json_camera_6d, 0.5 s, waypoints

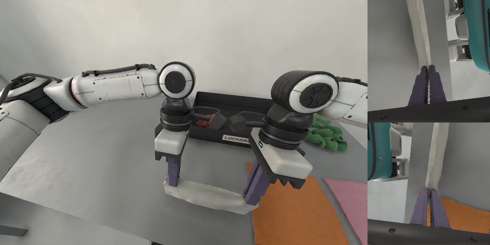R 166 184 305, -7 90 42, 20 -40 89, 7. L -26 156 336, -7 90 42, -21 40 -89, 5. Base. Head 6 43. Camera 476, 0 -73 -68
{"right": {"position": [0.166, 0.184, 0.305], "rotation": [-0.976, -0.152, 0.154, 0.204, -0.403, 0.892], "gripper": 0.007}, "left": {"position": [-0.026, 0.156, 0.336], "rotation": [0.976, 0.145, -0.161, -0.206, 0.401, -0.893], "gripper": 0.005}, "base": [0.000, 0.000, 0.000], "head": [0.099, 0.750]}

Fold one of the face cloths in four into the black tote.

{"right": {"position": [0.166, 0.187, 0.308], "rotation": [-0.977, -0.147, 0.152, 0.194, -0.339, 0.921], "gripper": 0.005}, "left": {"position": [-0.027, 0.159, 0.339], "rotation": [0.976, 0.145, -0.160, -0.201, 0.339, -0.919], "gripper": 0.000}, "base": [0.000, 0.000, 0.000], "head": [0.101, 0.749]}
